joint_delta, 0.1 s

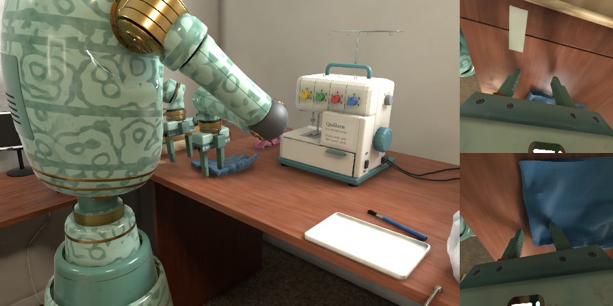R joints 56 16 -86 106 83 -114 26, 344 -11 20, 6 0 -100, 98 17 6, 52. L joints 62 48 -95 125 75 -83 26, 321 144 23, 2 -16 -99, 98 17 0, 62. Torso joints 317. Base. Camera -243 -908 416, 56 77 -31, 81 -59 0

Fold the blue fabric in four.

R498500500498496503497500
